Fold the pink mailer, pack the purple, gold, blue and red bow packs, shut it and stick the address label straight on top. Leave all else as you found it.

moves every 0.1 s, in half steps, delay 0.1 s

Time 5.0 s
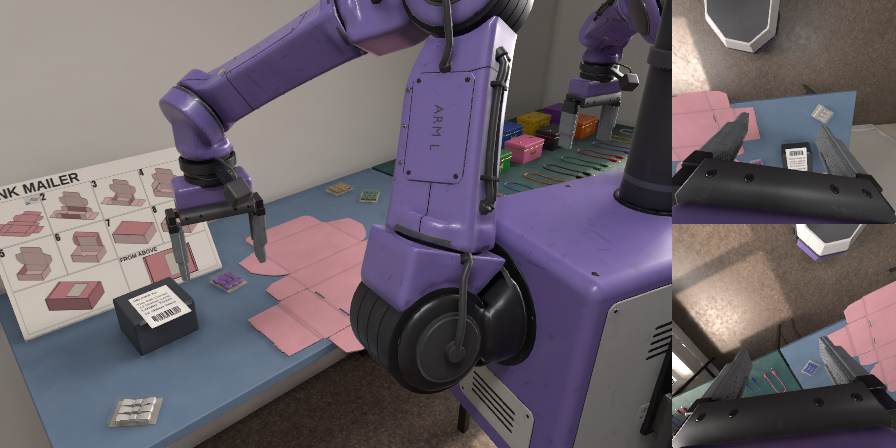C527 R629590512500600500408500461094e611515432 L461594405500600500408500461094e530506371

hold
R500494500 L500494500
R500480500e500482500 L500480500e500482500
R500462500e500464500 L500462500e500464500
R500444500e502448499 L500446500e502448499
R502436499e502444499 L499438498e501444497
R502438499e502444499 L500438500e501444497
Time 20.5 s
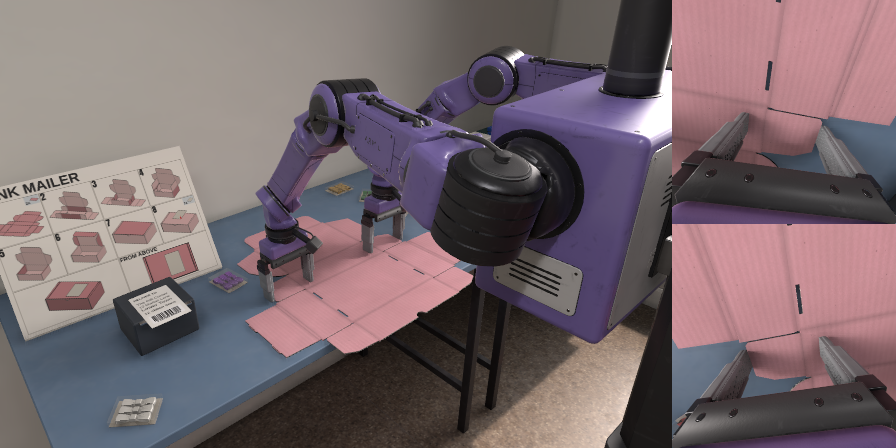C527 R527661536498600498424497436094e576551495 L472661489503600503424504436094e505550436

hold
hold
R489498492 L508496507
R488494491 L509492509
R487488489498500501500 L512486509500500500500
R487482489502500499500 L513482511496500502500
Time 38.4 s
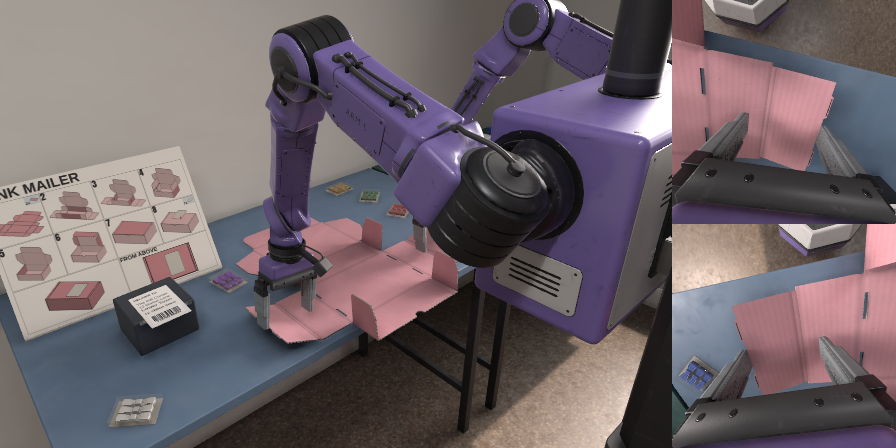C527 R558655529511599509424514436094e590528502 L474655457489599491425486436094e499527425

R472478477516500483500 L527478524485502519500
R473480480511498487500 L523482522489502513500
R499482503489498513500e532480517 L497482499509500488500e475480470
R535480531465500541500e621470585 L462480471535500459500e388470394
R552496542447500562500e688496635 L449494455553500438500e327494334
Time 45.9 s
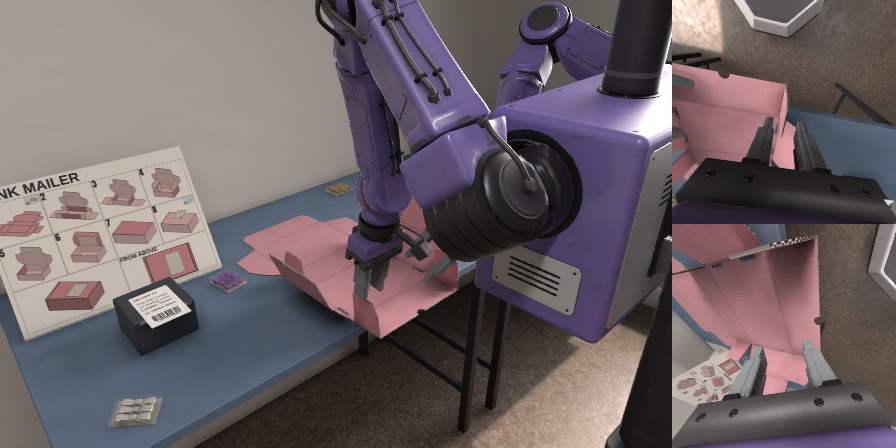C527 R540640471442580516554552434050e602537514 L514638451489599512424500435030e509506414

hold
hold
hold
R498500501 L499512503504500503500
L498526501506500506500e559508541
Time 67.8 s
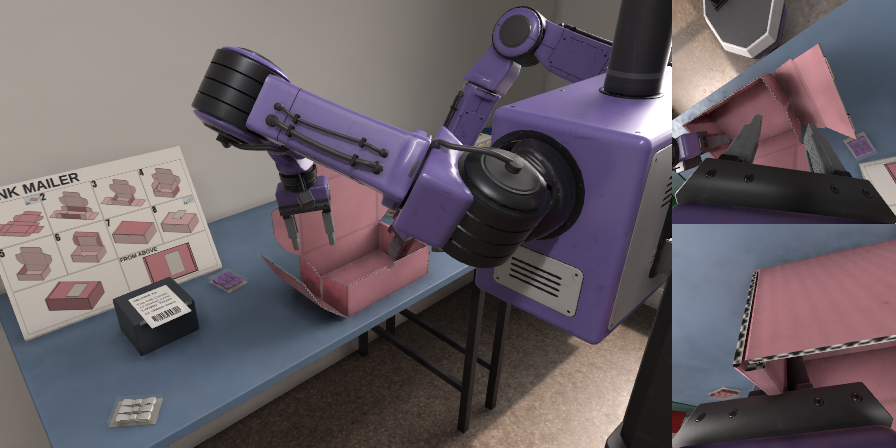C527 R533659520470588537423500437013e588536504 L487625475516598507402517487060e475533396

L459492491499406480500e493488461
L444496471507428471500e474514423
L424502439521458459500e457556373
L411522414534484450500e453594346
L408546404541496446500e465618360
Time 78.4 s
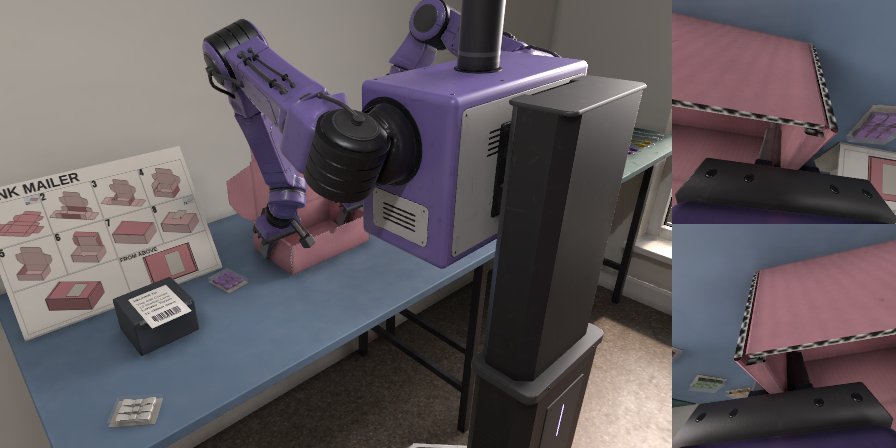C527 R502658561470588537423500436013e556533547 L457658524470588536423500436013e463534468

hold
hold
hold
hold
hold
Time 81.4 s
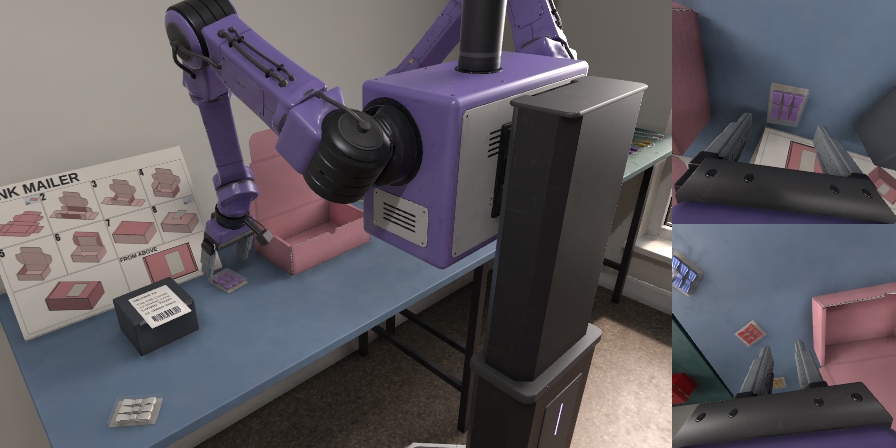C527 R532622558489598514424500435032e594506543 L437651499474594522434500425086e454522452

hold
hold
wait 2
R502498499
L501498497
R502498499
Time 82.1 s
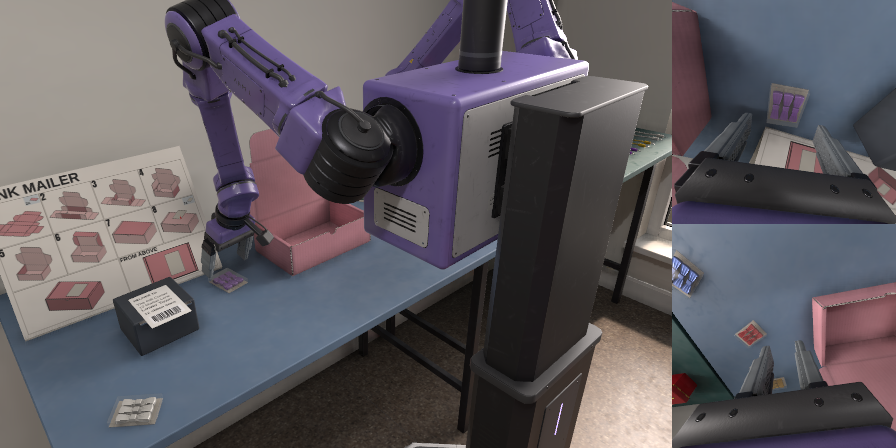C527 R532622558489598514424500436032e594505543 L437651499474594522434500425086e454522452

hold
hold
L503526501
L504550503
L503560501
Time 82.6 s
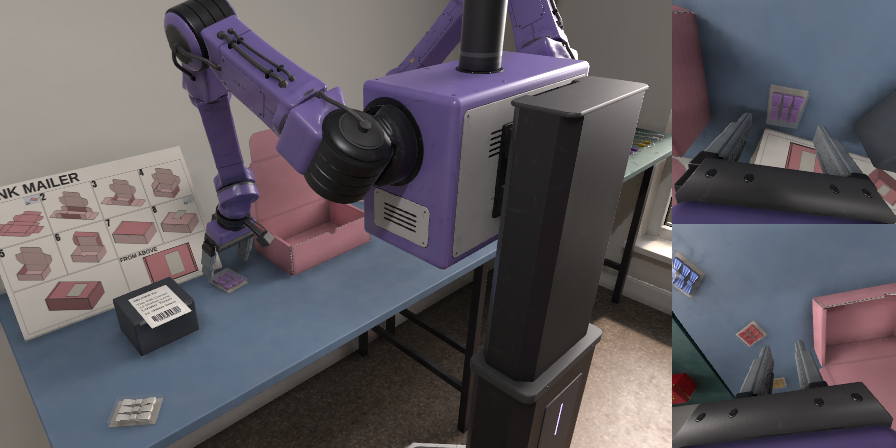C527 R532622558489598514424500436032e594505543 L437654499474594522434500425086e453525453

R500500500 L500548500
L500528500
L500512500
hold
hold
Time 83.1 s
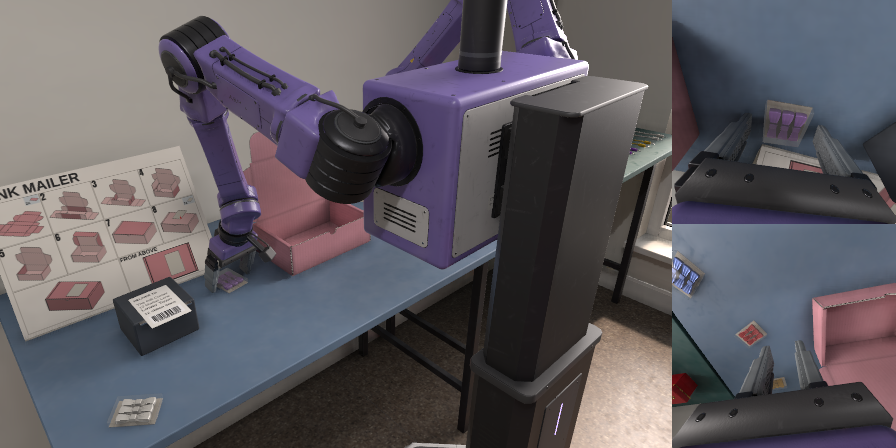C527 R532622558489598514424500436032e594505543 L437660499474594522434500425086e450531454

hold
L500500500500500500465
hold
hold
hold
hold
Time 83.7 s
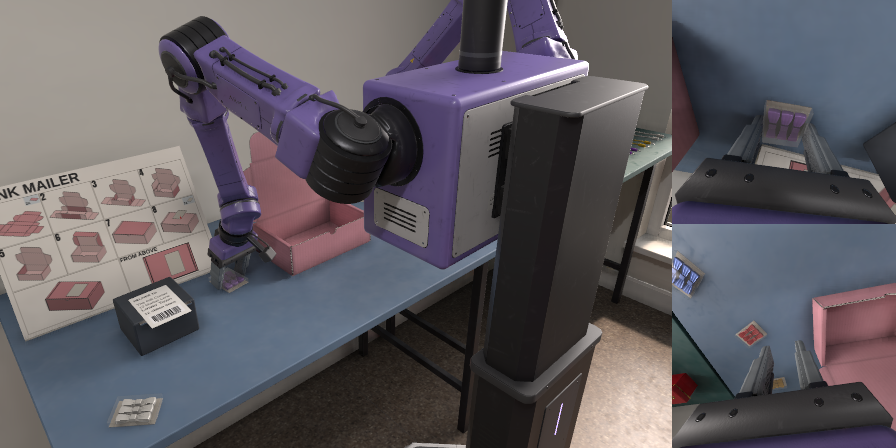C527 R532622558489598514424500436032e594505543 L437660499474594522434500425055e450531454

L500500500500500500495
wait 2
L500474500
L500444500502498499500
L501400502503496501500
L507376505502496504500e564394479
L535380531503494505500
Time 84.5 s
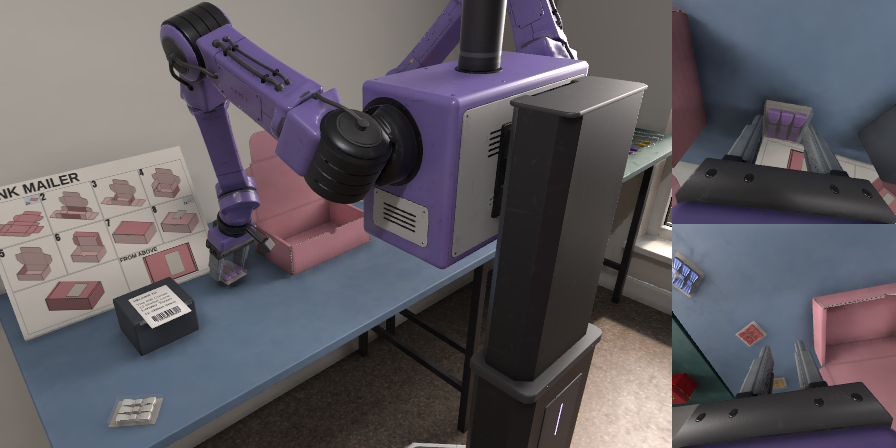C527 R532622558489598514424500436032e594505543 L437650499474594523435501424055e456519451

L565404561504492507500
L594434586
L608456599503498501500
L617474603501510497500
L617488603497522495500
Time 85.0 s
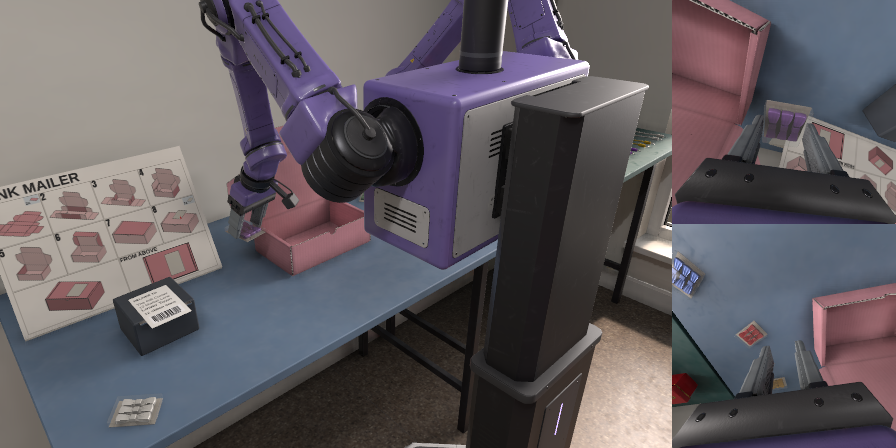C527 R532622558489598514424500436032e594505543 L453633514470592524438500422055e470511457

L611508597494532494500
L600530585494534494500e517550557
L567574557497524495500e521564564
L534610529499514498500
L512624509
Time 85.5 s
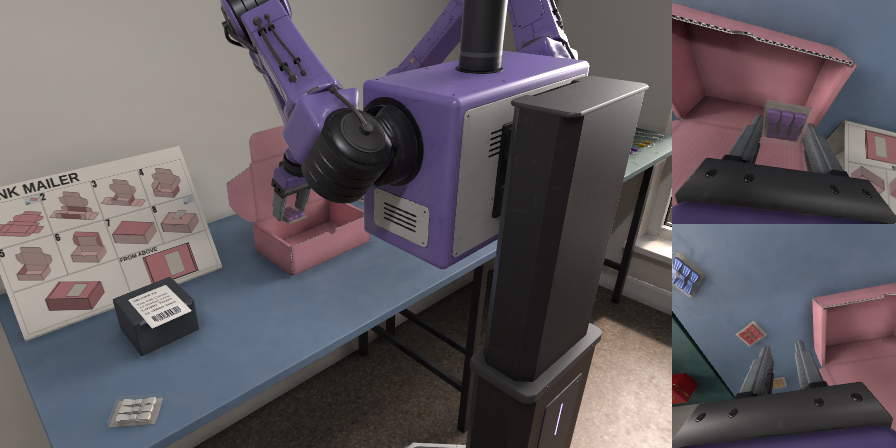C527 R532622558489598514424500436032e594505543 L473639531478594526424500435055e474522469

L501614502
L499586498e495566528
R500500500 L498558496e484550513
L498530496e486526503
L499514498500500500514
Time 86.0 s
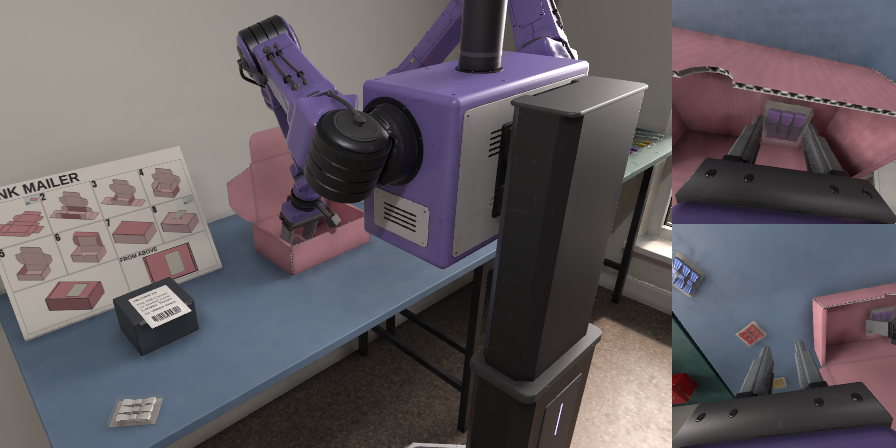C527 R532622558489598514424500436032e594505543 L473658532478594526423500436055e473535475

L500504500500500500512
L500500500
hold
hold
hold
R491504525504498503540 L500476500
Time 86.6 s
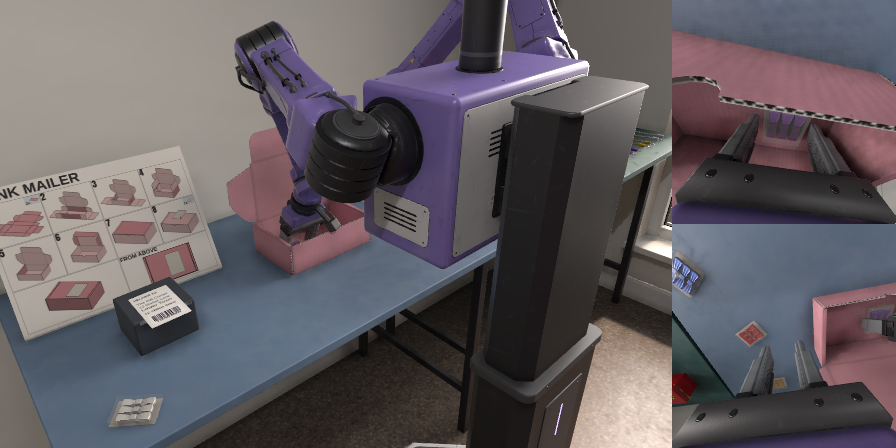C527 R532622558489598514424500436032e594505543 L473659532478594526423500436067e473536475

R483508557508498507540 L500448500
R472516599512496514540e490524524 L498408501
R464520631518496520522 L496384497
R455526649521496523500 L491372480499500498500
R448528656522498524500 L481378456495500496500
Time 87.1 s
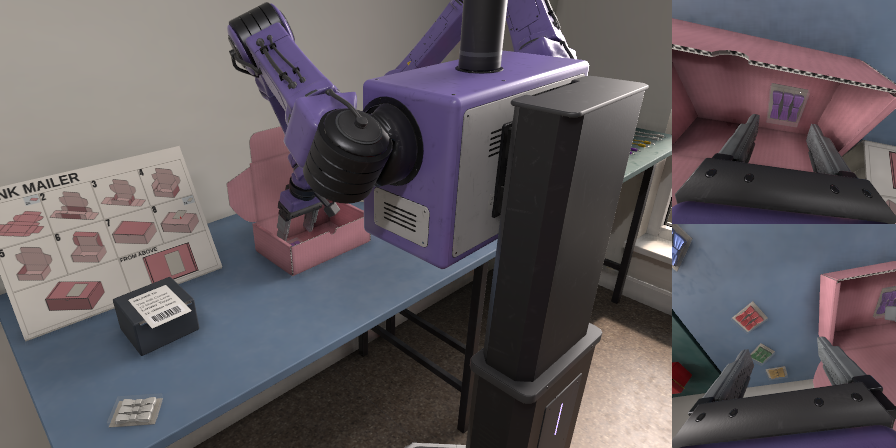C527 R527625575481596520425499434094e592511548 L473644531478594527423500436067e471523468

R438532654521500523500 L463404422492500493500
R428532648523500522500e453574539 L448432396488500491500e445442393
R418534642522500520500e441582534 L441454377485500490500e442456388
R410534637523500517500 L438466372484500488500e444466383
R409540631521498514500 L443472378485500490500
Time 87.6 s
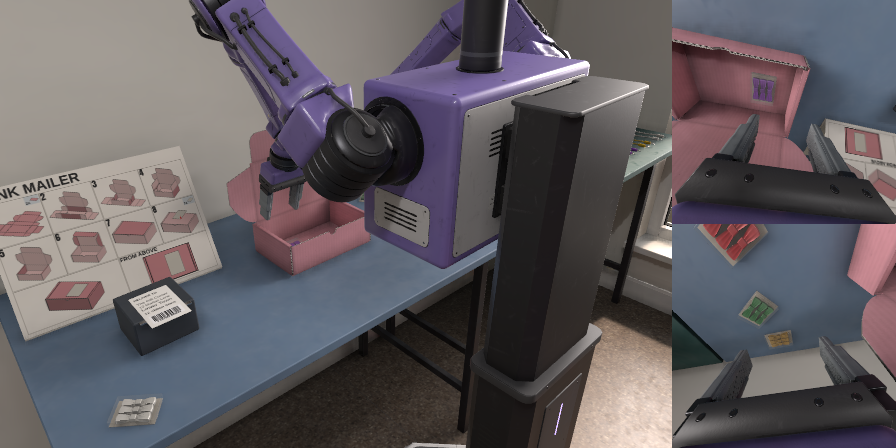C527 R513632606467588534426497433094e583528557 L464626513483596521423500436067e460510445

R417548620520496512500 L451476392488500491500
R443568583515496508500 L465482419489500492500
R470582546 L477488444
R489576517 L487494468
R497554506 L494498485497498499500
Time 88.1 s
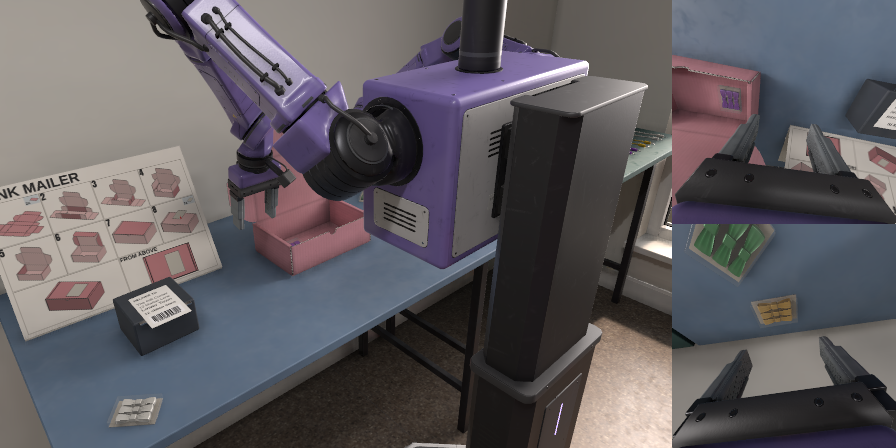C527 R500645624461582541427500432094e574550561 L456622495489598514423500436067e454508428

R499530503
L499500498
hold
hold
hold
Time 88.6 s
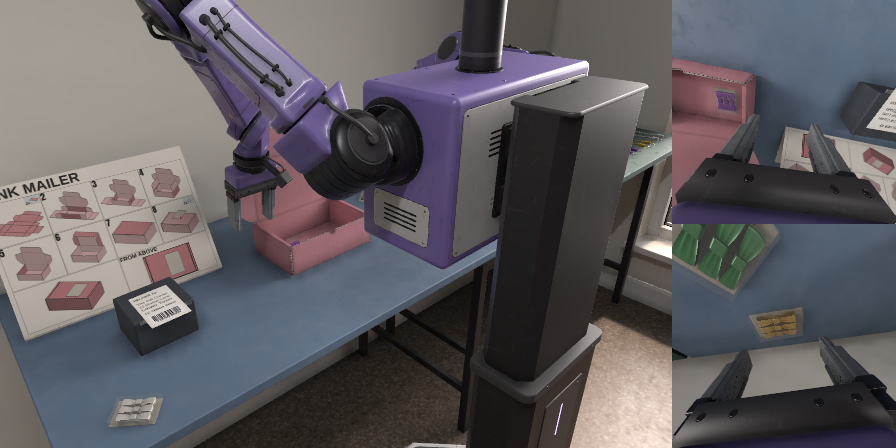C527 R499650625461582542427500431094e573553561 L455622494489598513423500436067e454508428

hold
R504510503500512500500
R508522502500522500500
R506536503500522500500
R504542503
R501538502
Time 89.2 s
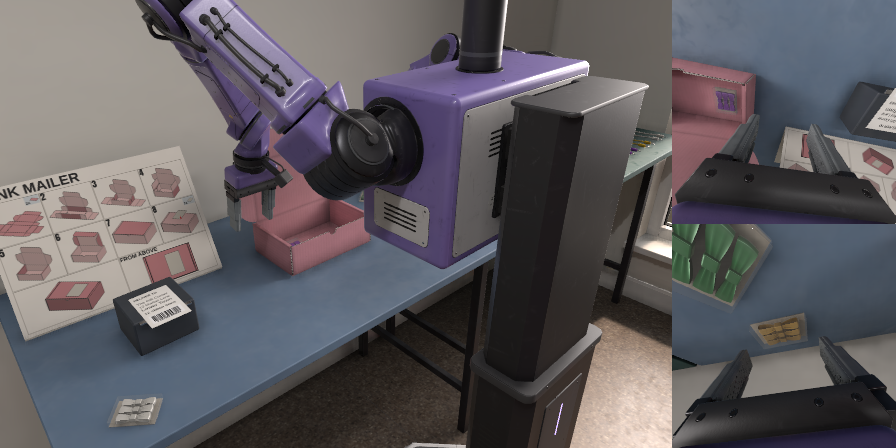C527 R500655625465582546420500440094e568555559 L455622494489598513423500436067e454508428

R500528500
R500516500
hold
hold
hold
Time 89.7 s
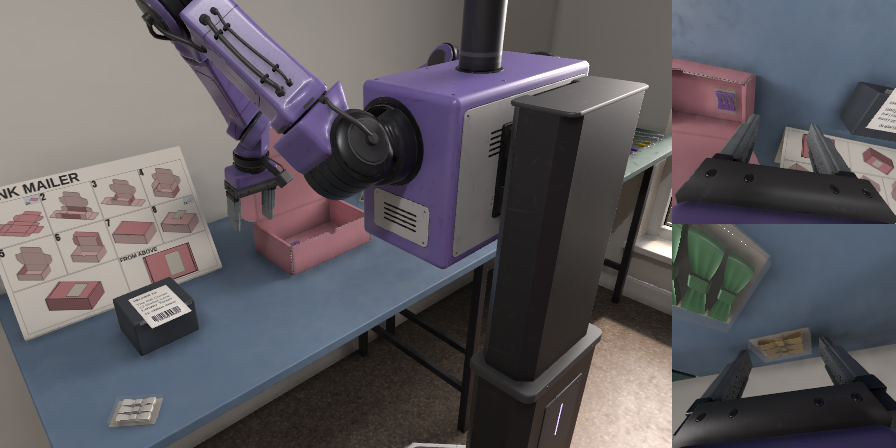C527 R500659625466582546420500440094e567559558 L455622494489598513423500436067e454508428

R501500502500500500475
hold
hold
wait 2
R502498499500500500495
hold
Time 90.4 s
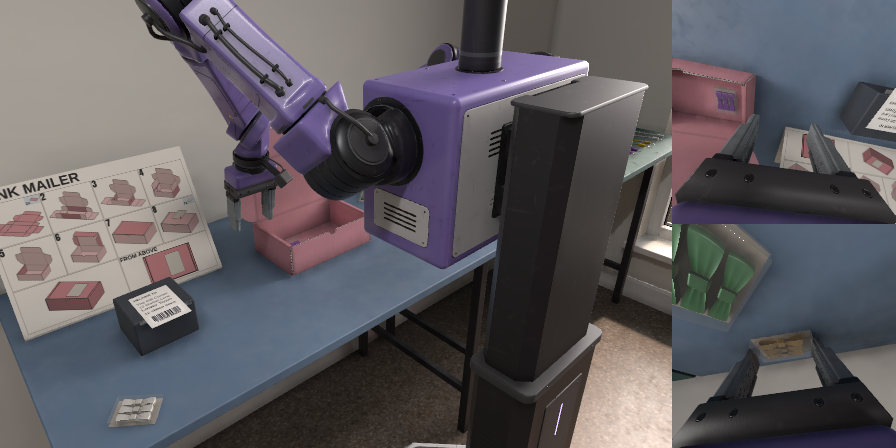C527 R500659625466582546420500440073e567559558 L455622494489598513423500436067e454508428

hold
R500500500
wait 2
R499472498498498501500e504476503
R501440497498494501500
R505396493497490504500
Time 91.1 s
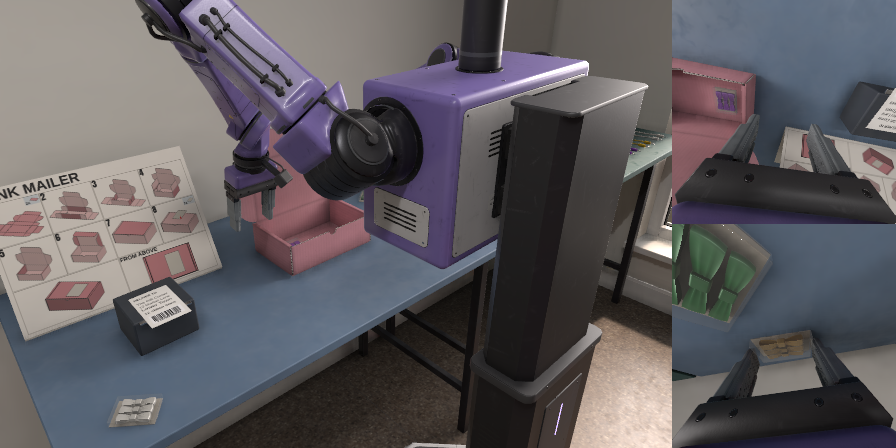C527 R500657625465582546420500440073e568555559 L455622494489598513423500436067e454508428

R514374476495486503500
R535388438493482504500
R560424397491478505500e561370483
R583462367487474505500e563380473
R590480351484472504500e587410480
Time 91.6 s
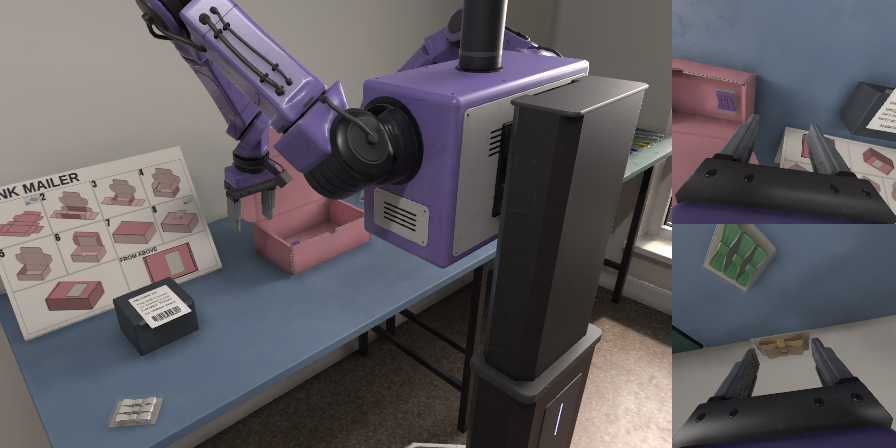C527 R507636615458582539428496431073e580530558 L455622494489598513423500436067e454508428

R580490341479472500500e603440490
R560494333478474498500e594460493
R521494332480482493500
R481492333485490490500
R438488343493500488500
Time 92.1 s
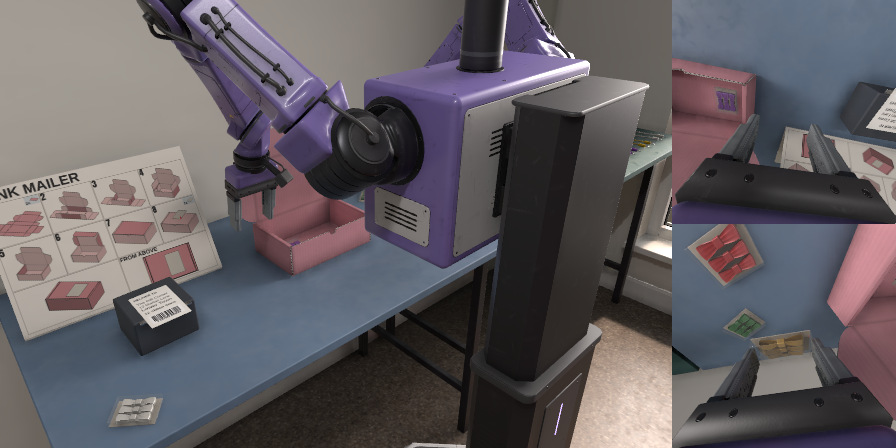C527 R520633583453586521440487421073e596521556 L456622494489598513423500436067e454508428

R411484357499506489500
R395484373502510492500
R386484382507514496500
R380486387512516501500
R376490392517518502500
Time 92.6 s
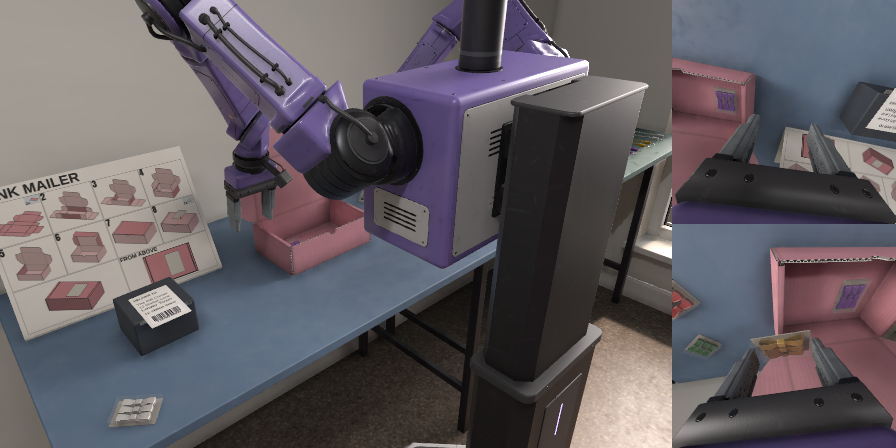C527 R500630555461589524435492425073e575520550 L455622494489598513423500436067e454508428

R375498395522522504500
R379512402524524507500
R406556423520518507500
R439598451513512507500
R472620478
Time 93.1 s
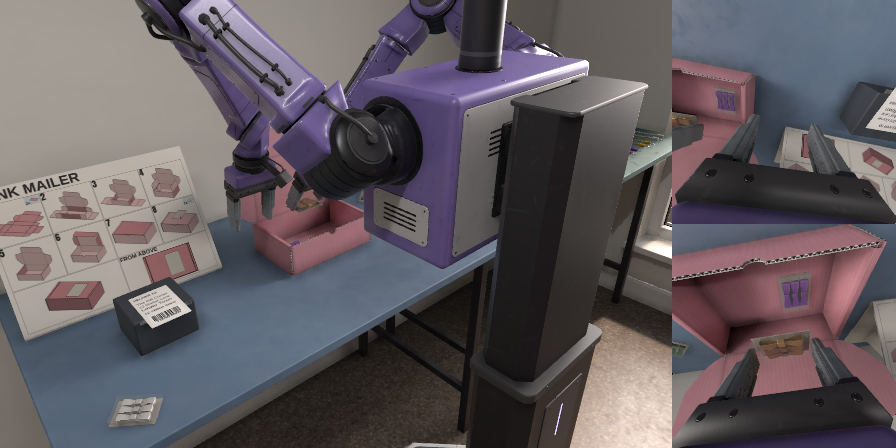C527 R476635535464583542424500435073e546529534 L455622494489598514423500436067e454508428

R490616494
R501590502
R504562503
R504532503
R501514502502500499514
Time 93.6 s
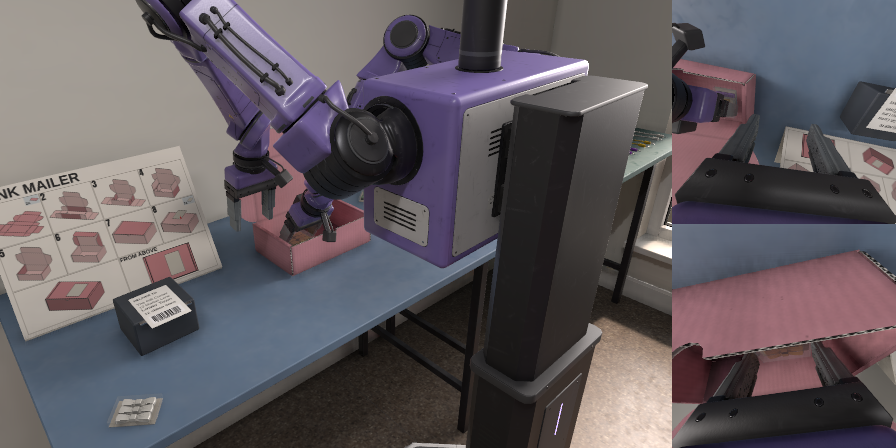C527 R474654533463582544423500436073e539543532 L455622494489598513423500436067e454508428

R501504502502500499512
hold
hold
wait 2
R500472500
R501440502e522456511
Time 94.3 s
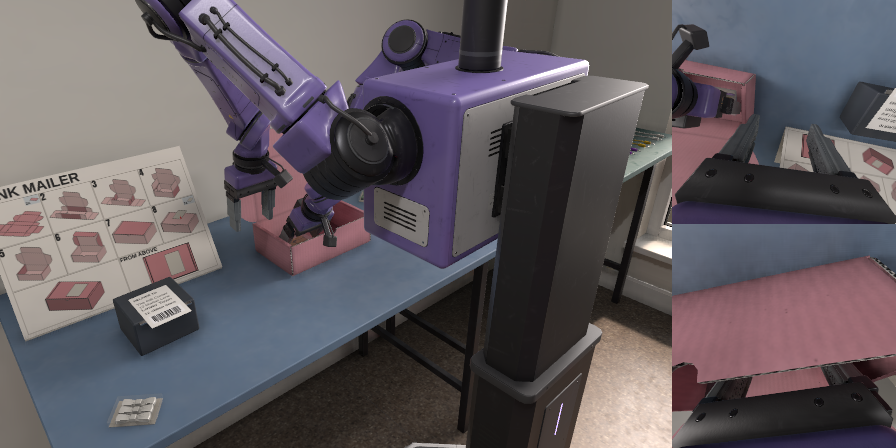C527 R474655533463582545423501436085e539543532 L455622494489598513423500436067e454508428

R506394503
R521372509496500502500
R560394522482502505500
R602440538467506511500
R635486548457508512500
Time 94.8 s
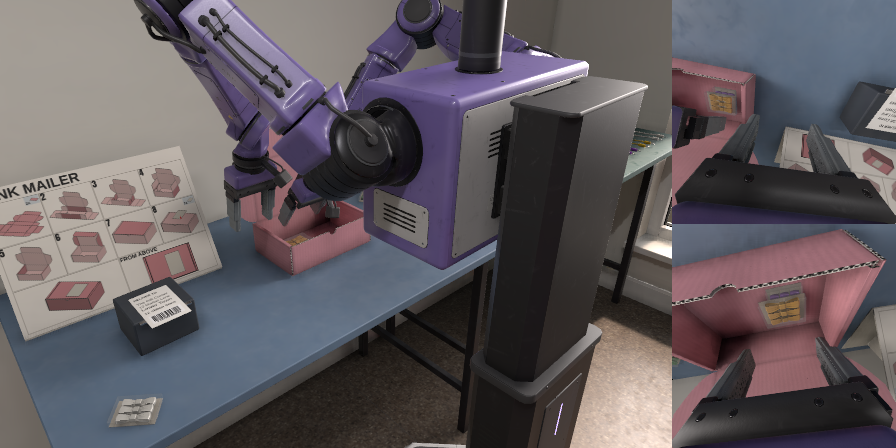C527 R480635535462583541423496436085e554526540 L455622494489598514423500436067e454508428

R651512553453508514500
R656522550450508513500
R659526546452510512500
R659526542451512510500e701524544
R660528539453514510500e677510512
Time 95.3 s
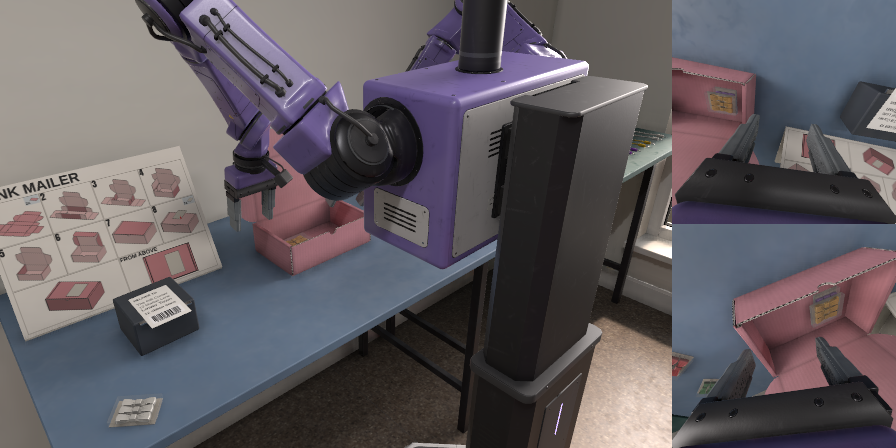C527 R511637547455588515421469447085e593527559 L455622494489598513423500436067e454508428

R660526539456522503500e625474483
R662522540460530494500
R664512543467540481500
R668502550476550468500
R673490555485556456500
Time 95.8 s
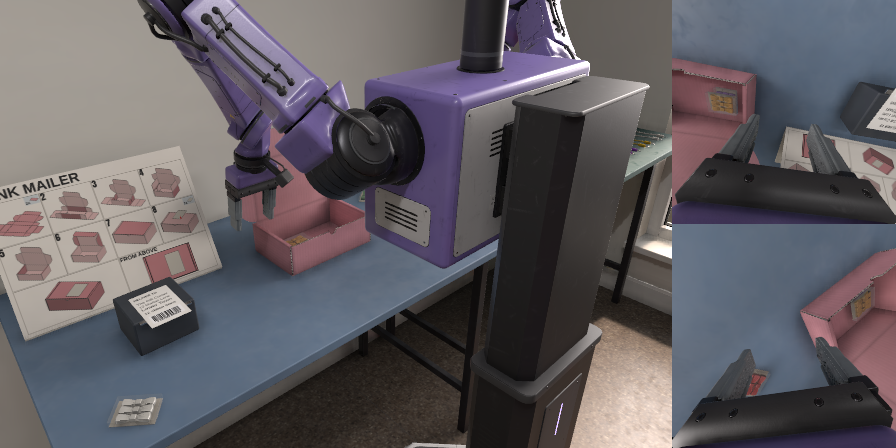C527 R545642554458591496413459474085e600513550 L456622494489598513423500436067e454508428

R677482550489560447500
R676482544494564442500
R666492538494564442500e343514441
R623526527497546456500e402542496
R575560516e468558542
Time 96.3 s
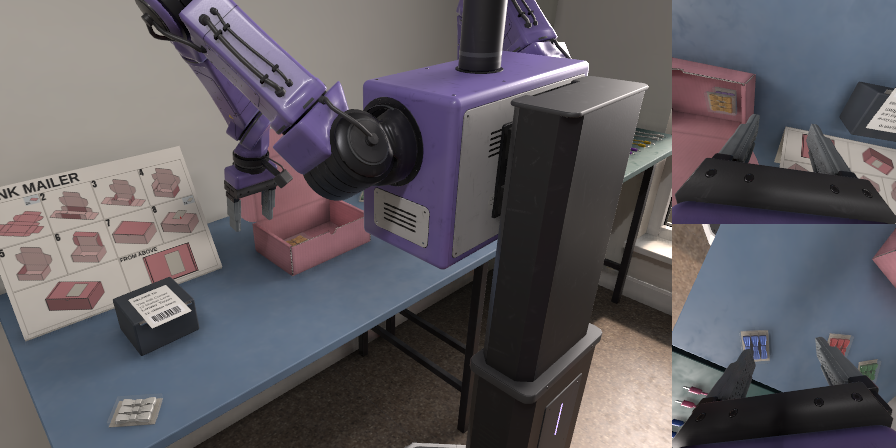C527 R580639564493600500402493518085e570507537 L455622494489598513423500436067e454508428

R536570508
R516558505
R507530501
R502512499
hold
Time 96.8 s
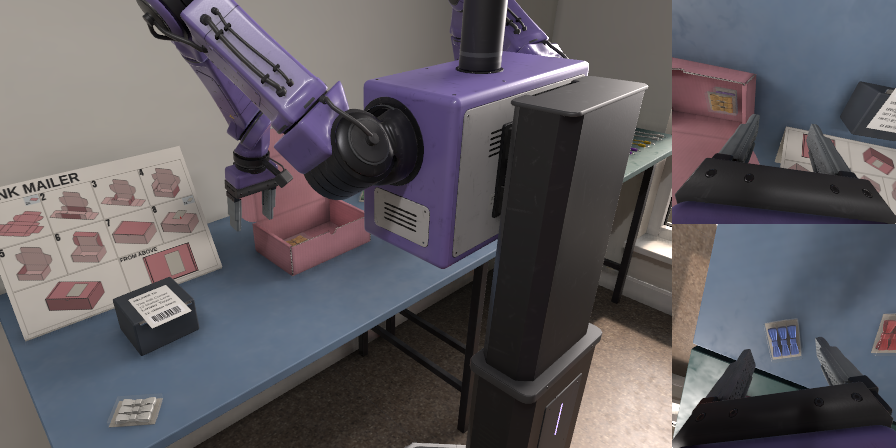C527 R586650565500600500403500524085e572515545 L455622494489598513423500436067e454508428

hold
hold
hold
R502518504
R501536506
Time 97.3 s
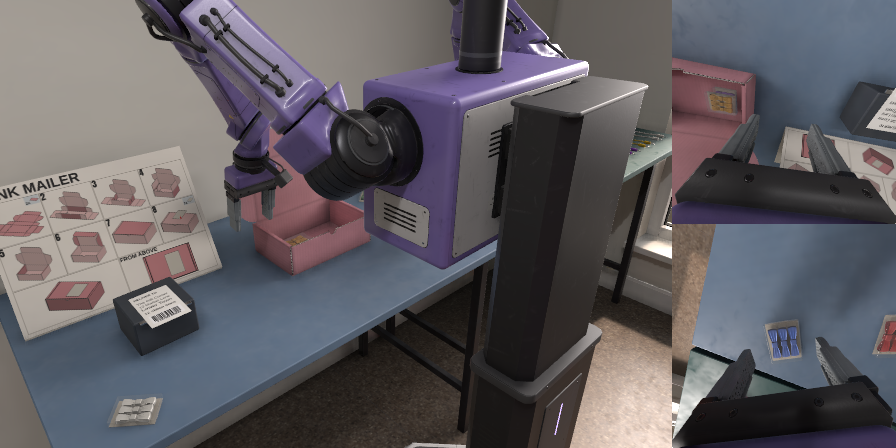C527 R586651565500600500403500524085e573515546 L455622494489598513423500436067e454508428

R501550506 L500500500
R500552504
R501542502
R500528500
R500514500
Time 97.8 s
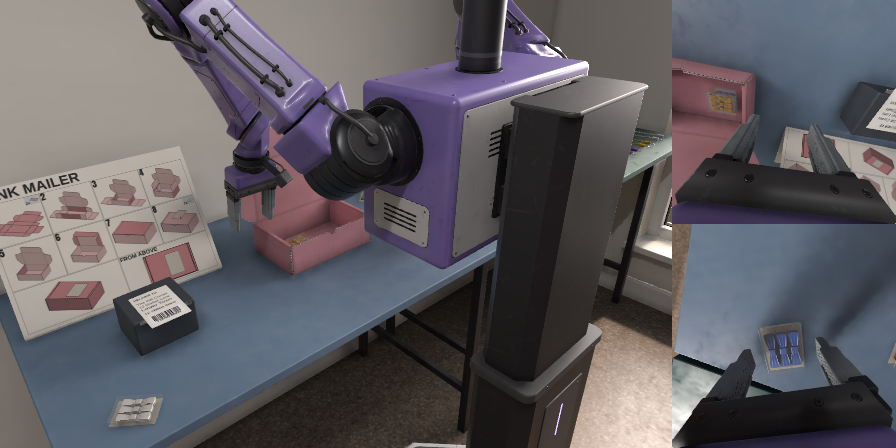C527 R587660566500600500403500524085e580523554 L455622494489598513423500436067e454508428

hold
hold
hold
hold
R500500500500502500466
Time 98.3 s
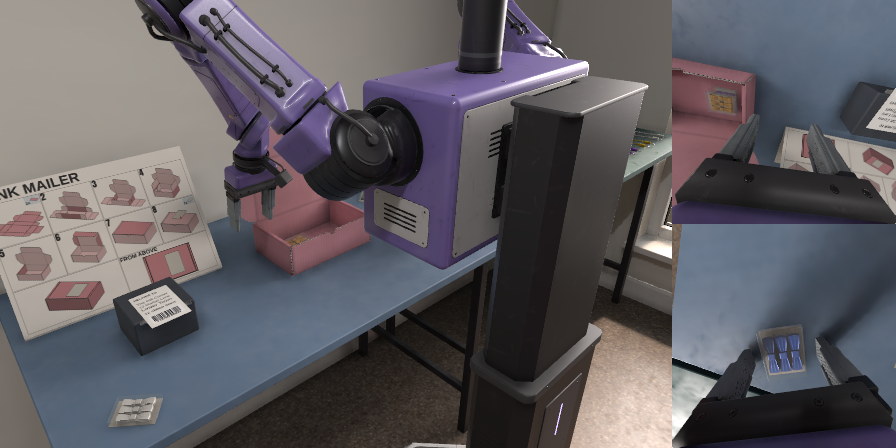C527 R586661566500600500403500524085e581523554 L455622494489598513423500436067e454508428

hold
hold
hold
hold
R500500500500498500495
hold
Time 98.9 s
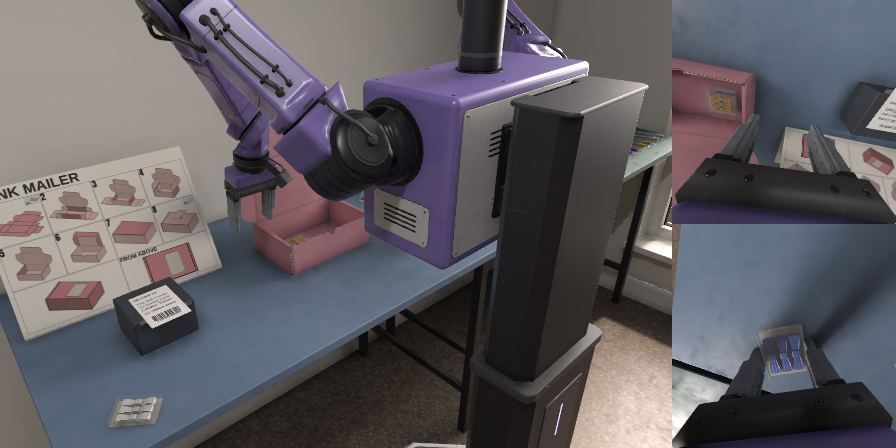C527 R586661566500600500403500525055e581523554 L455622494489598513423500436067e454508428

hold
hold
Re518498504
hold
Re531498506
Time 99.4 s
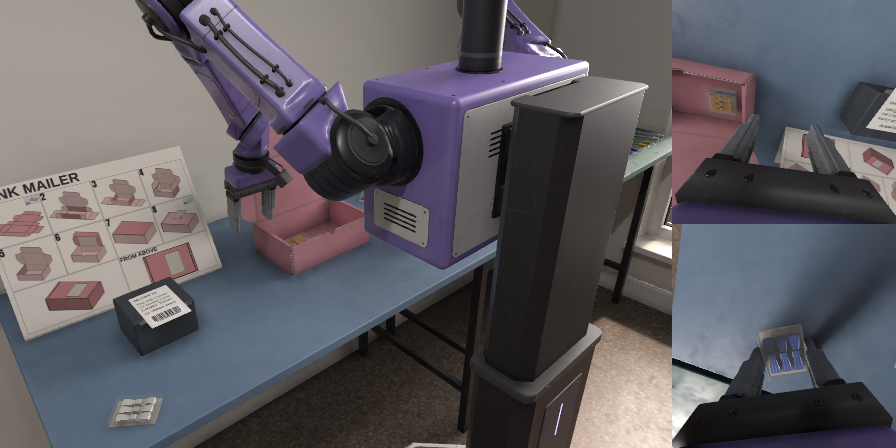C527 R586661566500600500403500524055e582523555 L455622494489598513423500436067e454508428

hold
R500500500
Re515500503
hold
hold
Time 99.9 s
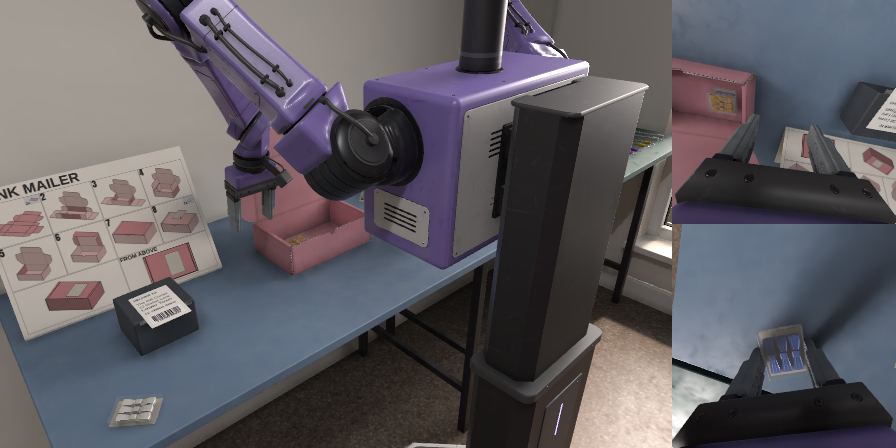C527 R586661566500600500403500524055e586523555 L455622494489598513423500436067e454508428

hold
Re513500502
hold
hold
hold
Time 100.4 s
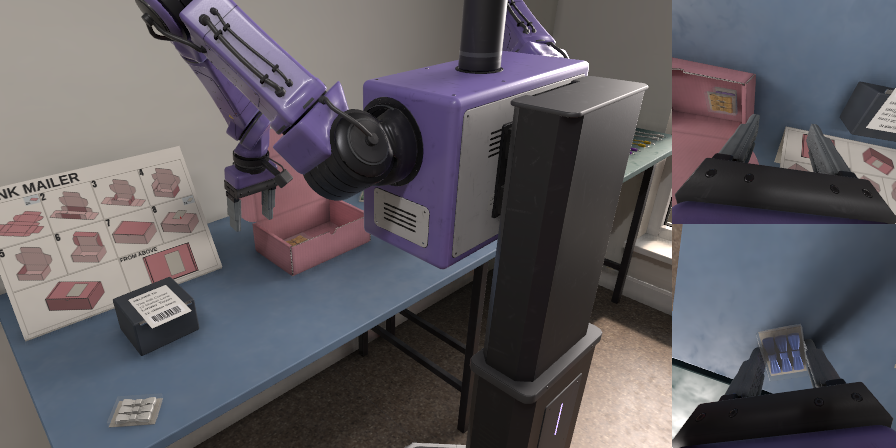C527 R586661566500600500403500524055e588523556 L455622494489598513423500436067e454508428

hold
Re510500501
hold
R500490500e517490498
R500464500498498501500
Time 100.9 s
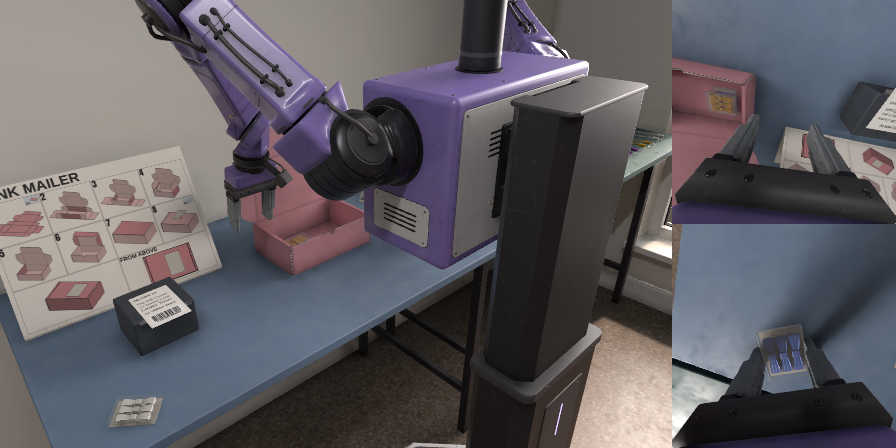C527 R586661566500600500403500524055e589523556 L455622494489598513423500436067e454508428

R497428499496494500500
R489390497492490498500
R467376488489486497500
R422394478489484497500
R381424469487478498500e474460460
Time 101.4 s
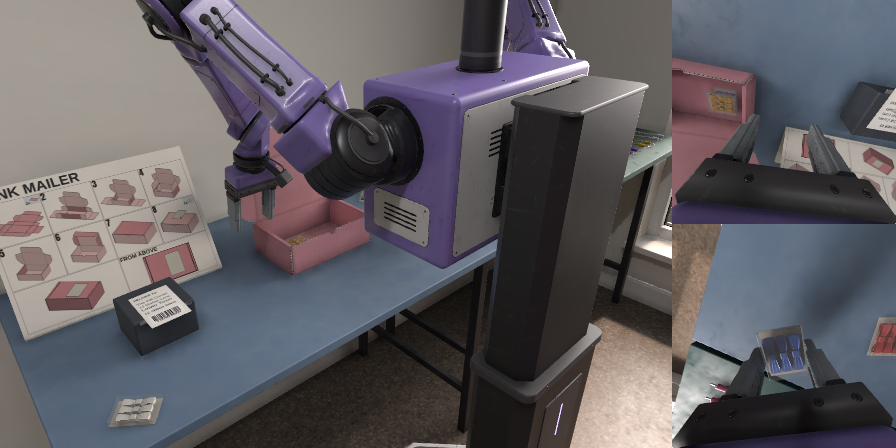C527 R583643565500600496402501518055e596507545 L455622494489598513423500436067e454508428

R353452463485470497500
R341466463486464499500
R339474459490458499500
R339478455498456501500
R340484448507454501500
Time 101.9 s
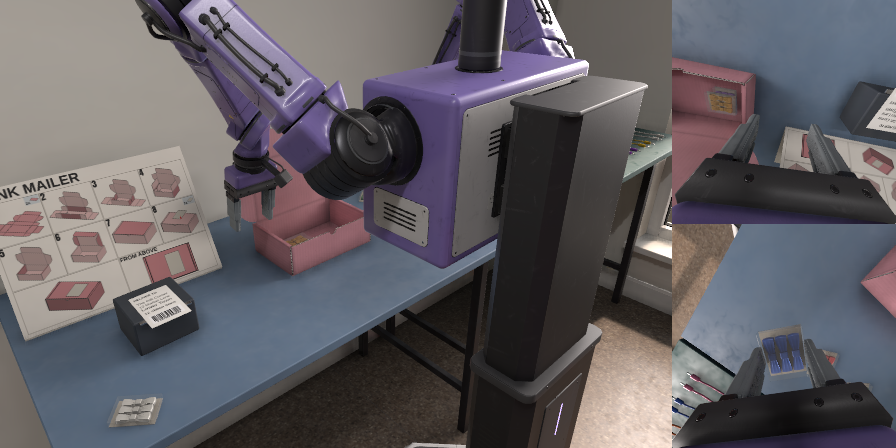C527 R553634558505599489400504494055e582505541 L455622494489598513423500436067e454508428

R342488442512454501500e394508455
R341492438516454500500e393512444
R341496440517454502500
R339498446514452504500
R339506462507450508500
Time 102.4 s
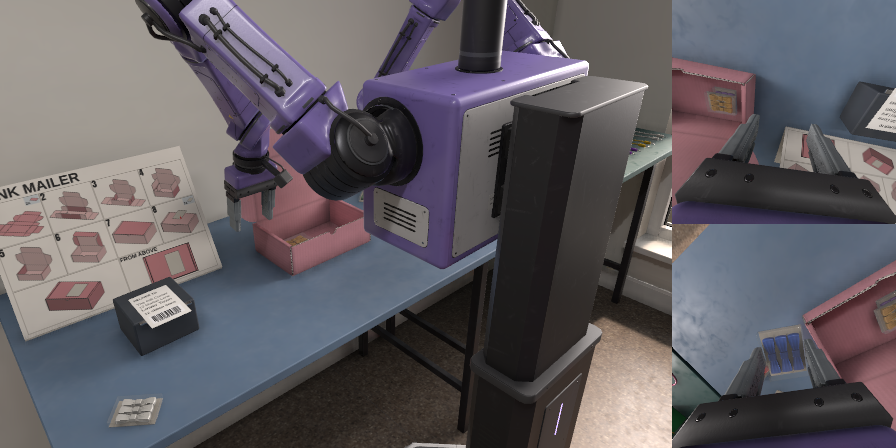C527 R520631547507600501407507463055e560508530 L455622494489598513423500436067e454508428

R343518487497448511500
R363546508491454512500
R412590513491470509500e458606552
R457624509e458610541
R488632502498494505500
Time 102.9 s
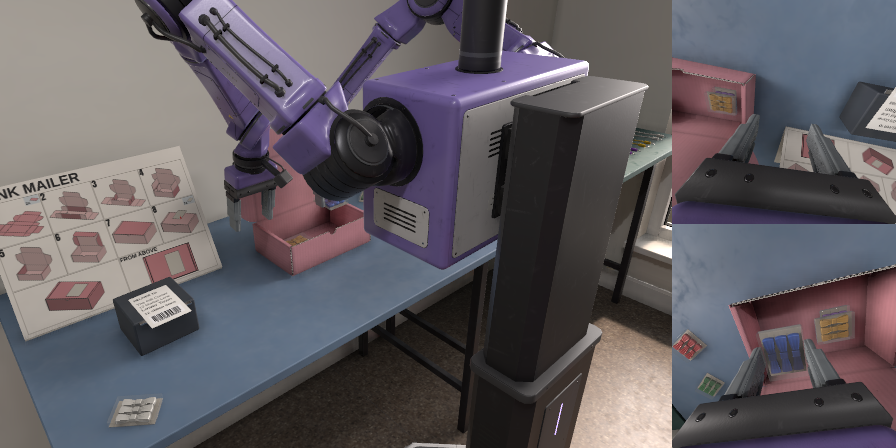C527 R493640546502600501423502437055e549527536 L455622494489598513423500436067e454508428

R498614496
R500584496
R500554496
R501530497
R502512499500500500514
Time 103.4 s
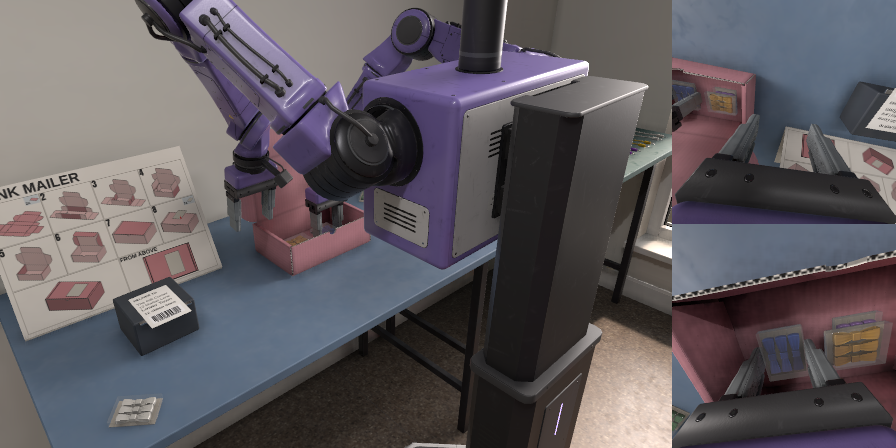C527 R493659546500600501424500436055e544539537 L455622494489598514423500436067e454508428

R500504500500500500512
R499500498
hold
hold
hold
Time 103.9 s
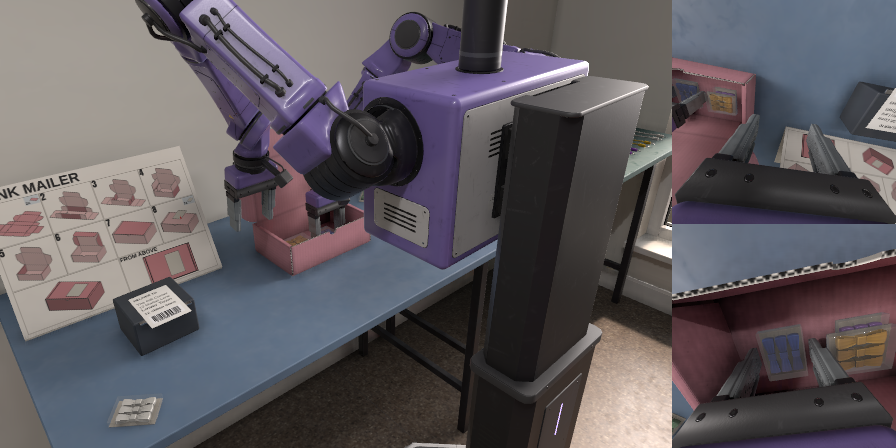C527 R493660546500600501424500436067e544539537 L455622494489598513423500436067e454508428

R500472500
R500438500
R500394500
R507366501500502500519
R531368504507514501500e554390478
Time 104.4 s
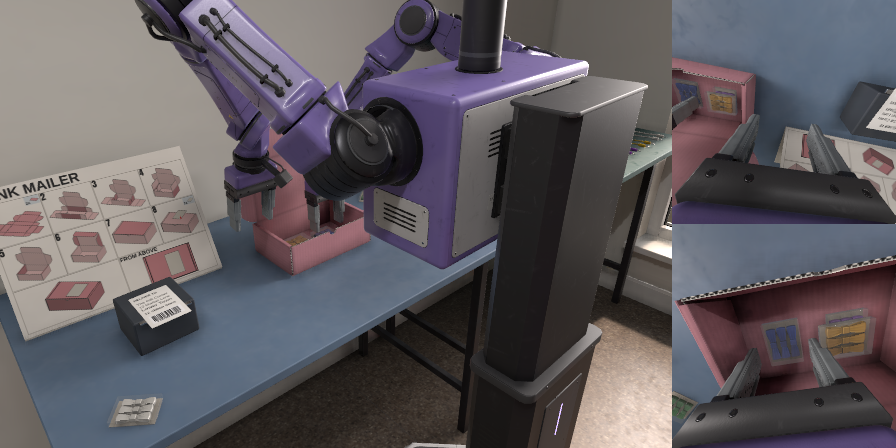C527 R493646546499600501423500436082e548528536 L455622494489598513423500436067e454508428

R564388509514530501500e553386460
R604432528523550501500
R632468551530568502500
R639496584534578500500
R632506610536582499500
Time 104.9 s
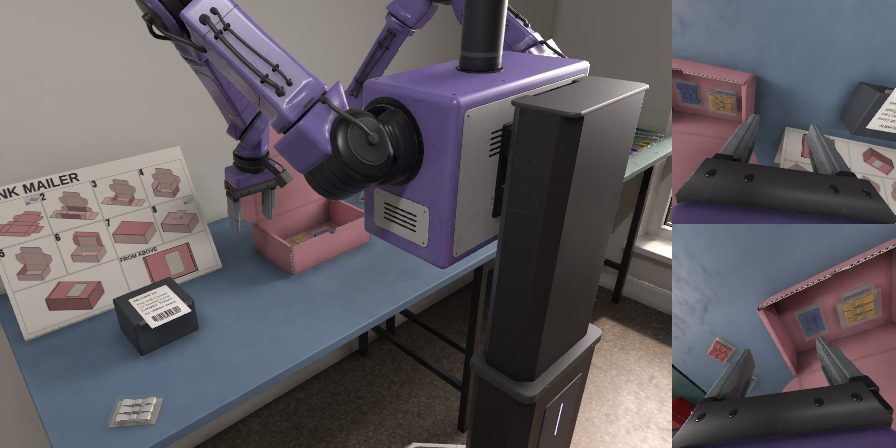C527 R513632553501598517406507467086e555509524 L455622494489598513423500436067e454508428

R624514624532584501500
R622522625529584503500
R621528619521582509500
R611536608517576514500
R578558578511552512500
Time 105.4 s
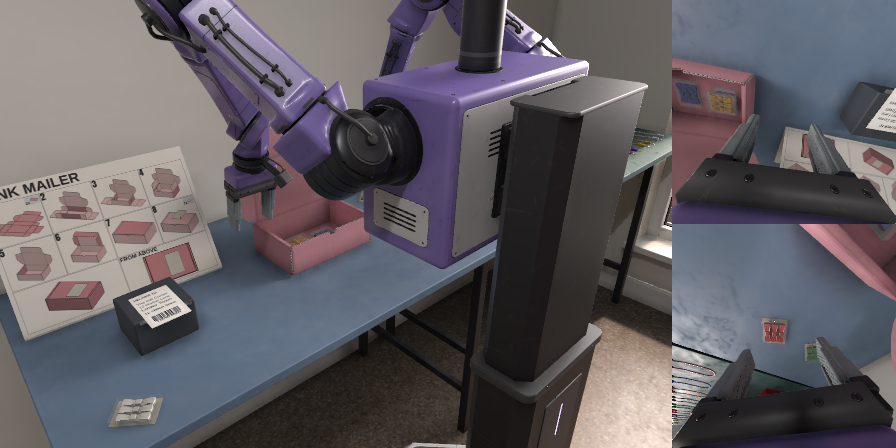C527 R538637578512594531404504527086e550513523 L455622494489598514423500436067e454508428

R543580543508528507500
R515578515504510503500
R502560504
R498532501
R502514499
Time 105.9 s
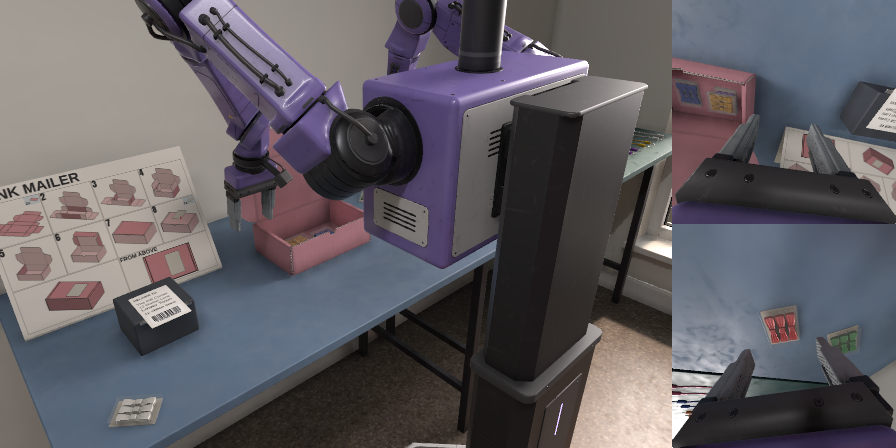C527 R543650584513594532408500539086e545524529 L455622494489598514423500436067e454508428

hold
hold
hold
R498526501
R497550499
